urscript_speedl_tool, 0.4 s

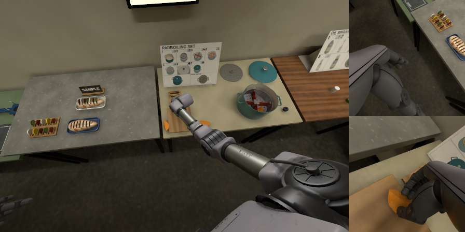R 13 897 457, 8 99 -13, -50 15 85, 23, tips 15 26 124, 22 64 124, 5 64 125, -11 40 61, -27 38 55. L -468 487 -63, 40 86 32, 90 -44 6, 96, tips 15 12 123, 26 -105 124, 5 -106 125, -16 -106 122, -40 -102 103. Base. Head -35 66. Camera 933, 0 91 41, 100 0 0

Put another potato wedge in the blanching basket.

speedl(in_tool([0.001, -0.004, -0.025, 0.00, 0.00, 0.00]), a=5) # right
rq_move(239) # right
set_thumb([0.000, 0.000, 0.000]) # right
set_index([0.000, 0.000, 0.000]) # right
set_middle([0.000, 0.000, 0.000]) # right
set_ring([0.000, 0.003, -0.001]) # right
set_little([0.000, 0.000, 0.000]) # right
speedl(in_tool([0.000, 0.000, 0.000, 0.00, 0.00, 0.00]), a=5) # left
rq_move(0) # left
set_thumb([0.000, 0.000, 0.000]) # left
set_index([0.000, 0.000, 0.000]) # left
set_middle([0.000, 0.000, 0.000]) # left
set_ring([0.000, 0.000, 0.000]) # left
set_little([0.000, 0.000, 0.000]) # left
set_base([0.000, 0.000, 0.000])
set_head([0.00, 0.00])
